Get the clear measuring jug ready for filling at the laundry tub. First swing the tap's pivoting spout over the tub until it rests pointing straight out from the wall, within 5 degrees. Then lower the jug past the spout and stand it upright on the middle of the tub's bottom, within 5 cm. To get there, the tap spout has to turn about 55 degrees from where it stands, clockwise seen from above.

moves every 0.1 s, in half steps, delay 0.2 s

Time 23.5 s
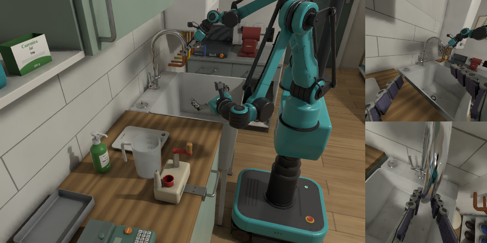C534 R501637639436577504505499600022e633547604 L521634510458507591583462541116e596554486

R493498440498492498500
R496498461
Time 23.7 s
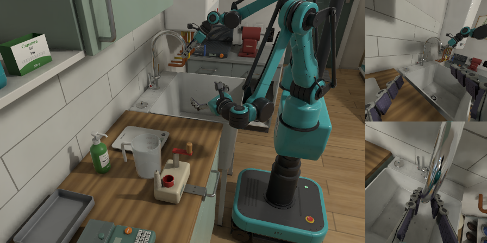C534 R501637631436577502502499600022e633546602 L521634510458507591583462541116e596554486

R499498480
hold
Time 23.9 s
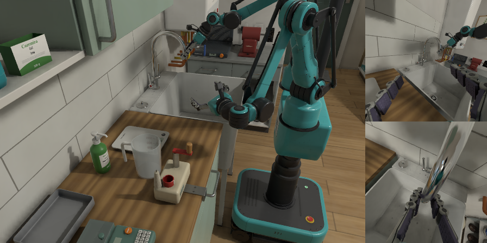C534 R500637627437578501501500600022e633546602 L521634510458507591583462541116e596554486

hold
hold
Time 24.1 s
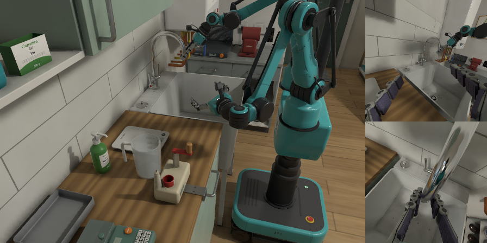C534 R500637626437578501501500600022e633546601 L521634510458507591583462541116e596554486

R504498501500498500510
hold
hold
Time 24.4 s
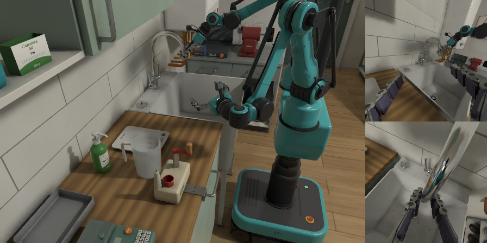C534 R500637626437578501501500600022e633546601 L521634510458507591583462541116e596554486

hold
R504494501500500500528 L500496500500500500460
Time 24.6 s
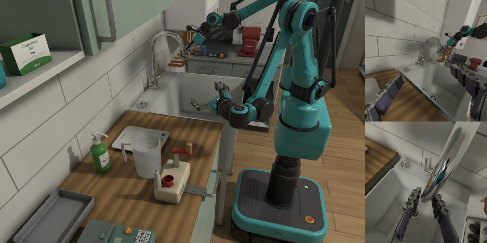C534 R500638626437578500500500600032e633546601 L521634510458507591583462541116e596554486

R510486502 L493498491496500499460
R522472502 L482498475492498501460
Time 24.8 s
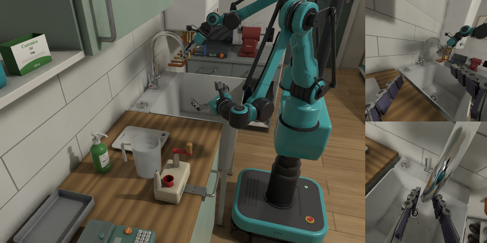C534 R500638626437578500500500600035e634546601 L521634510458507591583462541116e596554486

R545452507 L464498448484498499460
R570436515500504502500 L447498425476496500460
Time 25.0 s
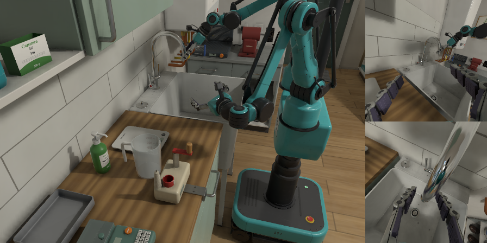C534 R501636626437578500500500600060e635546601 L519634508458509590583463542091e596554485

R592438535499508504500 L432498406470496499472
R605452555499514506500 L424500396468496499500
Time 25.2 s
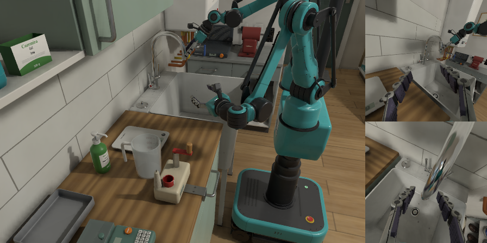C534 R505632627437578500500500600060e642544600 L516634504458513590582464544076e596554485

R610470572499518506500 L418500392466496497500
R610482583501522506500 L417500389466496497500
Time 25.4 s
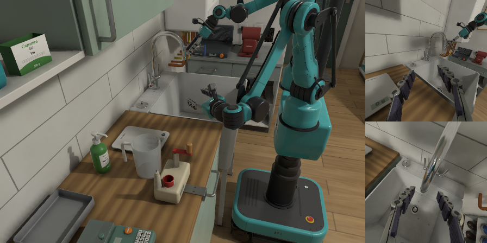C534 R513627630436577502503500600060e651543597 L510634495457521588582468548048e596555484

R610488585501524506500 L417500389464496496500
R610490587501524506500 L417500387464496496500
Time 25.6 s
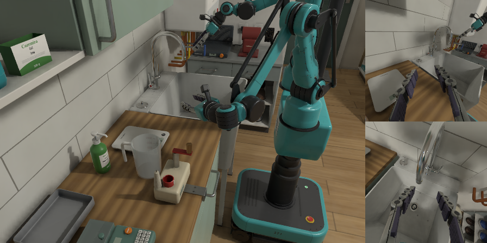C534 R522625636435576505508500600060e659543594 L503635486457530585581472551048e594556481

R606490584501522506500 L419498390464496494500
R597490576501520506500 L417498387466498495500
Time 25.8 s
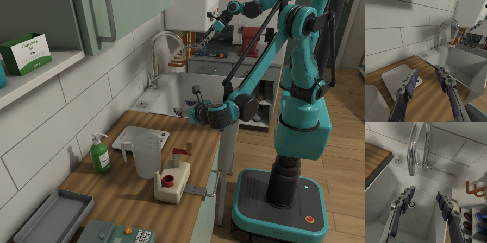C534 R534624645434574511517500599060e665544590 L494635473457541580581478555048e592559479

R577492561501516504500 L417500389466498495500
R554494543502512502500 L417500387466498495500
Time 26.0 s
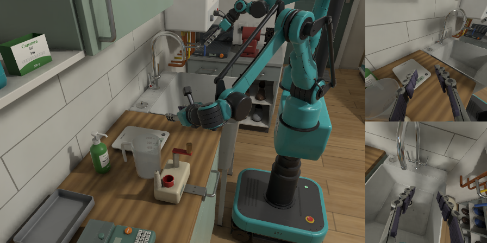C534 R540623650433573514521501598060e669545586 L488635466457548577580481557048e588562476

R530496525 L417502389464498494500
L418504394465500492500
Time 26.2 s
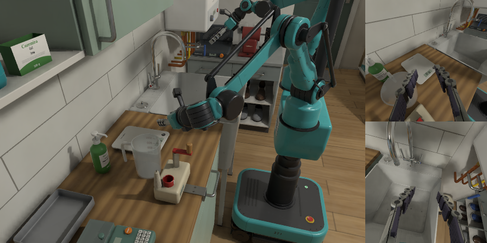C534 R548622656433572517526501597060e671546583 L479635453459558570580486558048e584567472

L419518412463500492500
L424532433463502492500
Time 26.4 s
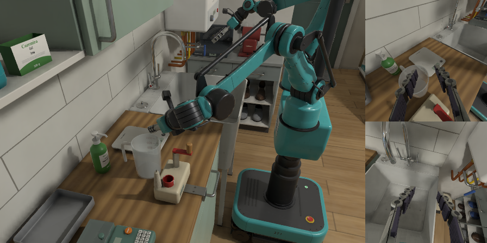C534 R549622657433572518527501596060e671546583 L472636444461566564580490559048e578573469

L442538468469500493500
L462532496479500495500
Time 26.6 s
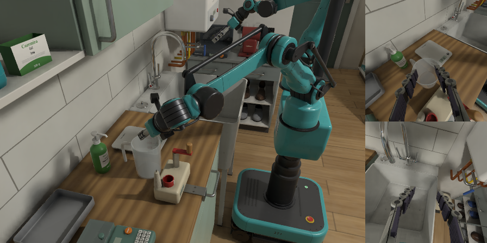C534 R549622657433572519527500596060e671546583 L465639437464574557580494559048e573581466

L485520508
L497508508494500499500
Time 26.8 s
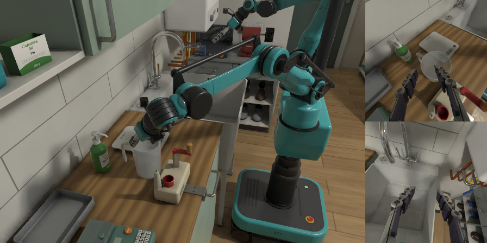C534 R549622657433572519527500596060e671546583 L461642435466578552580496559048e569585466

L502500502
hold
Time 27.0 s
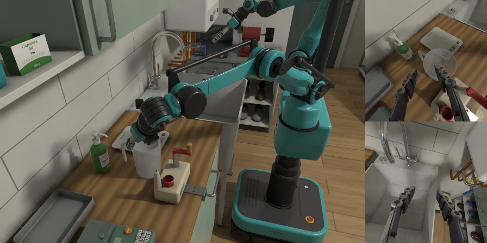C534 R549622657433572519527500596060e671546583 L460643436466579550580497559048e569585466

hold
hold
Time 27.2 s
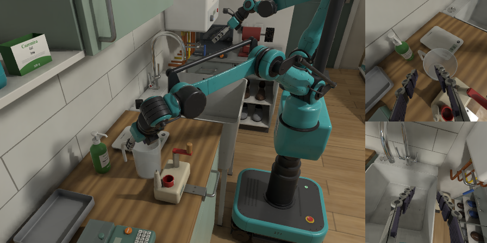C534 R549622657433572519527500596060e672546583 L460644436466580550580497559048e569585466

hold
R504496503 L504494503
R506496503 L504492503
hold
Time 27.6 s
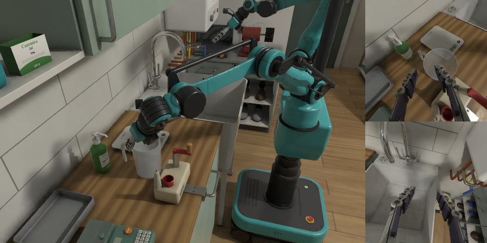C534 R549622657433572519527500596060e672546583 L460644436466580550580497559048e569585467

L504492503
hold
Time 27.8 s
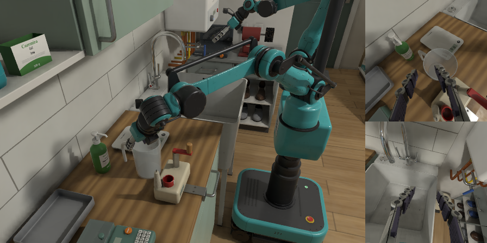C534 R550622657433572519527500596060e672546582 L460643436466580550580497559048e569585467

hold
L504496501
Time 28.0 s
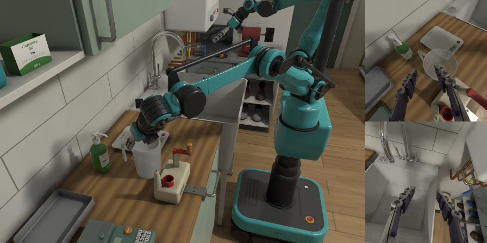C534 R550622657433572519527500596060e672546582 L460643436466580550580497559048e569585467

L502498502
L499508508
L491522519
L483544532
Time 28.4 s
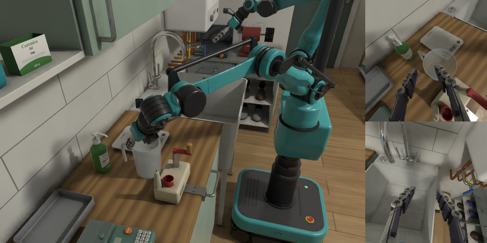C534 R550622657433572519527500596060e672546582 L460643436466580550580497559048e569585467

L475558541
L478554539
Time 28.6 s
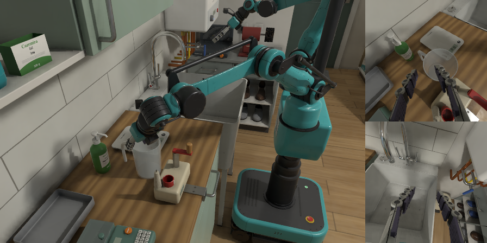C534 R550622657433572519527500596060e672546582 L459646438466580550580497560048e568585467

L483540530500500500460
L491522517500500502460
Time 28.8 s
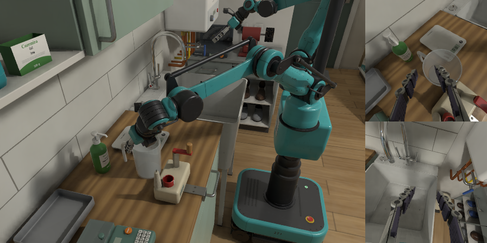C534 R550622657433572519527500596060e672546582 L456651442466580550580497559048e566587469

L496510512500500502460
L499502506500500500460
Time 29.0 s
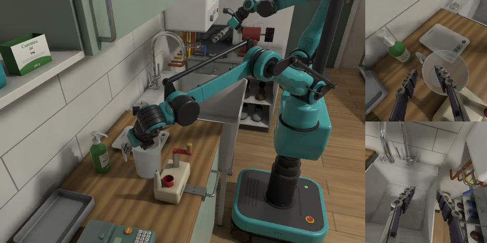C534 R549622657433572519527500596060e672546582 L455655444466580550580497559047e566587469

L501496504500500500480
L502484502
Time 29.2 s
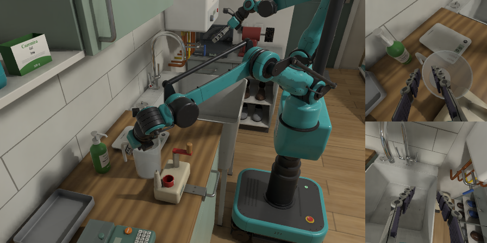C534 R550622657433572519527500596060e672546582 L454656445465579550580498560009e566587469

L504470503
L504446501
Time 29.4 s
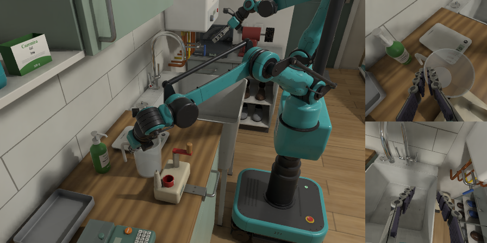C534 R550622657433572519527500596060e672546582 L454656445466580550580497559006e565587469

L504430501
L504434501
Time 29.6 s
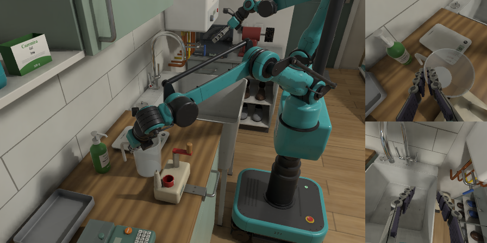C534 R549622657433572519527500596060e672546582 L454654445466580550580497559006e566586470

L504450503
L502472502
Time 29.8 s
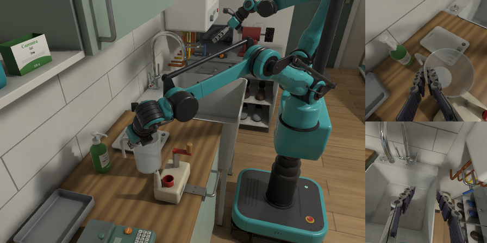C534 R550622657433572519527500596060e672546582 L454647445466580550580497559006e567585470

L502484502
hold
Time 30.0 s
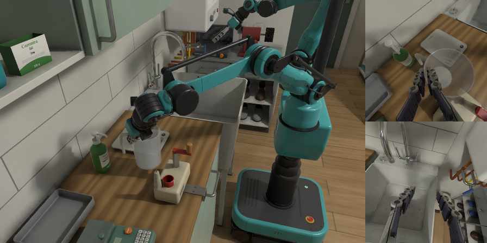C534 R550622657433572519527500596060e672546582 L454644445466580550580498559006e567585470

hold
L506494503
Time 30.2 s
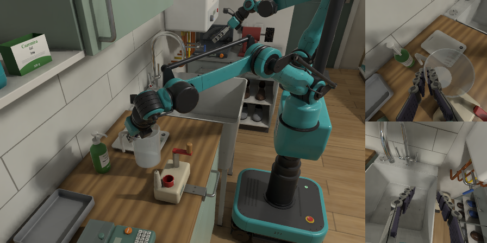C534 R549622657433572519527500596060e672546582 L454644445466580550580498559006e567585470

L510496516
L515496533500502500500
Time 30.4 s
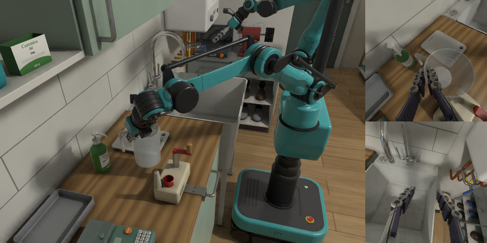C534 R549622657433572519527500596060e672546582 L454643445466580550580498560006e567584470

L524496563500506500500
L534494589498508498500
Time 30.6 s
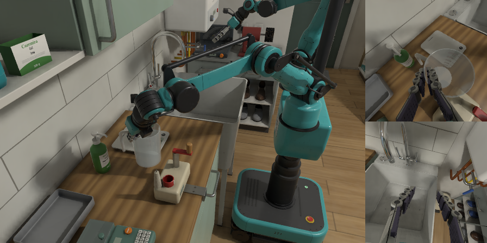C534 R550622657433572519527500596060e672546582 L455644448466579550581498559006e568582471

L545494611500510498500
L549494623500510498500
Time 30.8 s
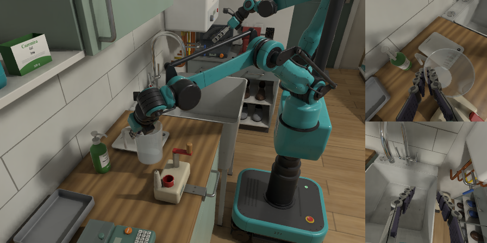C534 R550622657433572519527500596060e672546582 L458644456467580550582498557006e570577475

L551494626500512500500
L550494628500512500500
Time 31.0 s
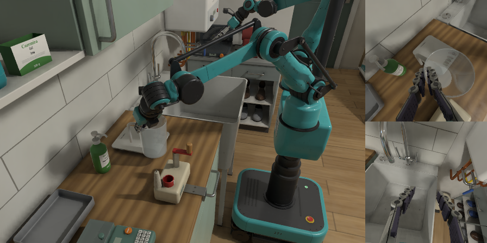C534 R550622658433572519528500596060e672546582 L462644467468580551584498555006e574570480

L552494630500512498500
L552496630500512498500
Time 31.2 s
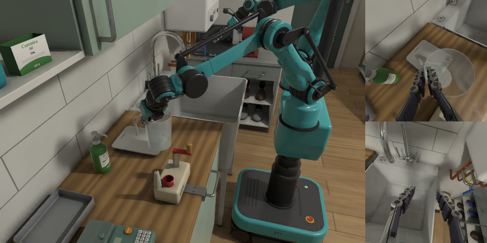C534 R550622658433572519527500596060e672546582 L466644475469580552585498553006e578565486

L552496630500512498500
L550496630502512500500
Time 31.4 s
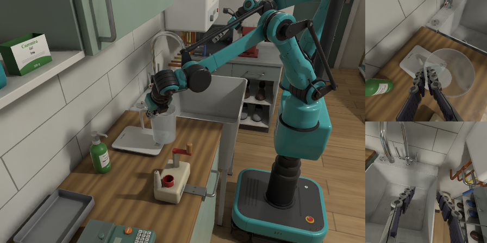C534 R550622657433572519527500596060e672546582 L470644487472580553587498550006e582560491

L550494630502512500500
L550494630502512500500
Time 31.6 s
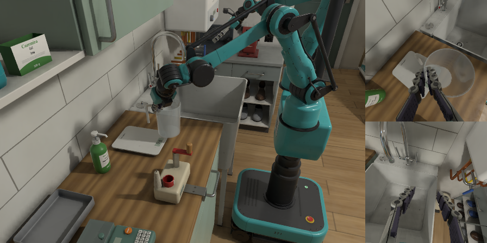C534 R550622658433572519527500596060e672546582 L475644501474580554589498546006e585557495

L552494628500512498500
L552496628500512498500
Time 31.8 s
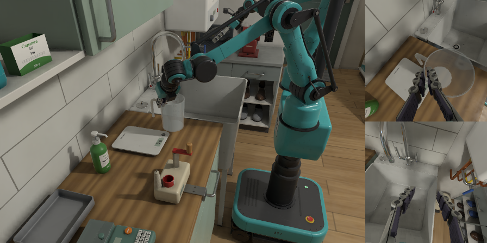C534 R550622658433572519528500596060e672546582 L478644509475580555590498544006e589554499

L550496628500512500500
L550496630502512500500
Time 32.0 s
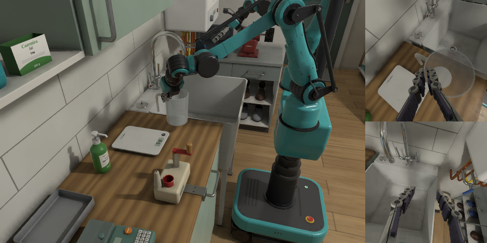C534 R550622658433572519528500596060e672546582 L483644523478580555592498540006e592552503

L552496630502510500500
L550494628502510500500
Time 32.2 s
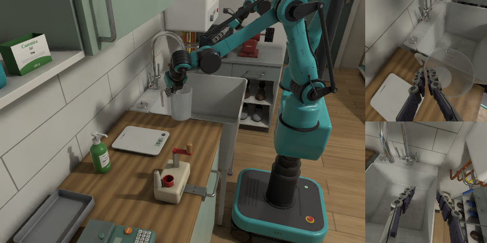C534 R550622658433572519528500596060e672546582 L487644532479580556593498537006e595551506

L550496628502510498500
L550496628502512498500
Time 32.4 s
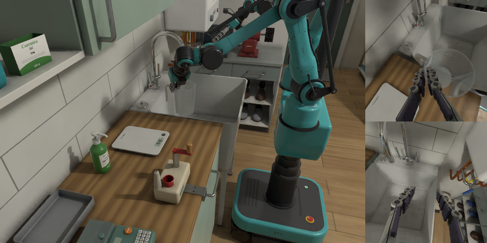C534 R550622658433572519528500596060e672546582 L491644543481580557594498535006e598549509

R502496500 L550496628500512500500
L551496626500512500500
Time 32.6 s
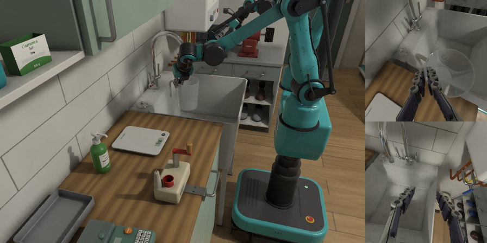C534 R550622658433572519528500596060e672546582 L495644554483580558595497532006e600549512

L553496626502512500500
L550496628502512500500
